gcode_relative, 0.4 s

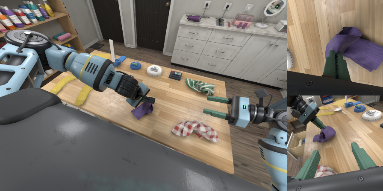R 464 -143 1017, 17 92 -34, 98 -18 -2, 68. L 444 145 927, 44 -18 -88, -81 35 -48, 4. Base. Head 22 52. Camera 139 28 1385, 57 23 -79, 37 -93 0

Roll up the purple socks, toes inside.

T2 G91 G1 X-18.8 Y9.0 Z-11.3 A-2.7 B-5.5 C8.5 S2.6
